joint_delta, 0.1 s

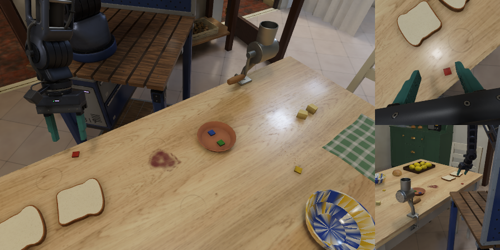R joints -62 28 -45 145 -50 -21 -118, 609 100 99, 44 14 -89, 27 -96 -2, 65. Camera 939 499 604, -65 -13 -75, -21 98 2

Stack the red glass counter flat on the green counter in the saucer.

R493535480508521444452500
